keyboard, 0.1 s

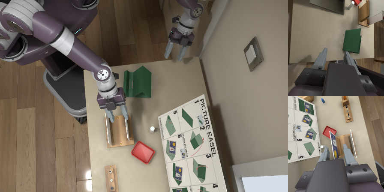R -68 962 245, 25 82 -51, -97 21 -13, 46. L 163 1016 541, -27 80 -53, -95 -31 0, 56. Base. Camera 1140, 3 95 33, 100 -3 0

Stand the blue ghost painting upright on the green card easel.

R> d6 f6 j2 x10
